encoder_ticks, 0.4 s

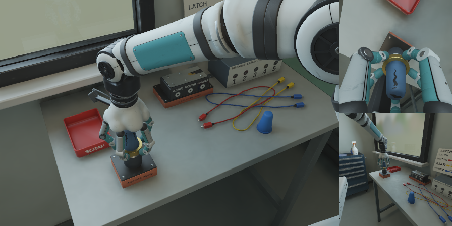R joints -38 25 96 0 59 142, 492 341 106, -1 0 -100, -24 -97 0, 55, tips 0 -36 147, 35 -11 147, 21 30 147, -21 28 147, -33 -11 147. Torso joints 625. Base. Camera -30 404 702, 69 -22 -69, -31 -95 0
1614,2332,3143,2051,2720,3662,55,0,-36,147,35,-11,147,21,30,147,-21,28,147,-33,-11,147,625,0,0,2048

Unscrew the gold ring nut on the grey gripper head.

1613,2328,3150,2049,2713,3422,38,0,-9,133,-2,0,125,0,-1,125,1,0,126,1,0,126,625,0,0,2048
